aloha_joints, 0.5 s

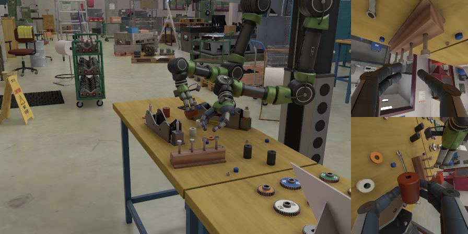R joints -11 17 90 15 -112 -61, 545 8 134, 4 78 -62, 27 59 76, 33, tips 0 -25 145, 12 25 146, -12 25 146. L joints -21 -2 103 -65 -98 -31, 558 238 136, 74 38 -56, -47 88 -1, 31, tips 0 25 145, 12 -23 146, -12 -23 146. Torso joints 749. Base. Camera 1155 1409 595, -34 -89 -30, -93 36 0
[-0.365, -0.033, 1.792, -1.141, -1.712, -0.544, 0.24, 0.000, 0.025, 0.145, 0.012, -0.023, 0.146, -0.012, -0.023, 0.146, -0.200, 0.293, 1.576, 0.263, -1.954, -1.067, 0.26, 0.000, -0.025, 0.145, 0.012, 0.025, 0.146, -0.012, 0.025, 0.146, 0.749, 0.000, 0.000, 0.000]

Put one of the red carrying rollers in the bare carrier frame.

[-0.364, -0.034, 1.794, -1.140, -1.713, -0.545, 0.25, 0.000, 0.024, 0.145, 0.012, -0.024, 0.146, -0.012, -0.024, 0.146, -0.165, 0.374, 1.519, -0.103, -1.778, -1.359, 0.14, 0.000, -0.004, 0.138, 0.012, 0.007, 0.141, -0.012, 0.008, 0.141, 0.749, 0.000, 0.000, 0.000]
